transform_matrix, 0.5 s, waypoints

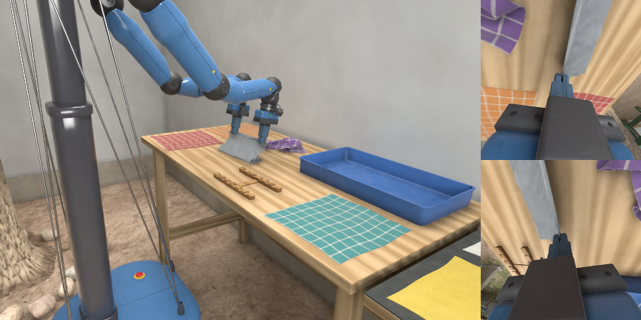R 579 -69 83, -19 -2 -98, 98 7 -19, 2. L 565 124 83, -19 -1 -98, -98 -7 19, 2. Base. Camera -263 -1201 478, 52 79 -32, 84 -54 1
right matrix: -0.071 0.979 -0.190 0.579 0.997 0.069 -0.017 -0.069 -0.003 -0.191 -0.982 0.083; gripper: 0.002
left matrix: 0.069 -0.980 -0.186 0.565 -0.998 -0.069 -0.005 0.124 -0.007 0.186 -0.983 0.083; gripper: 0.002
base: 0.000 0.000 0.000

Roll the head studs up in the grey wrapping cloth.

right matrix: -0.071 0.975 -0.210 0.593 0.997 0.069 -0.019 -0.068 -0.004 -0.211 -0.978 0.057; gripper: 0.004
left matrix: 0.069 -0.975 -0.209 0.578 -0.998 -0.068 -0.010 0.126 -0.005 0.209 -0.978 0.059; gripper: 0.000
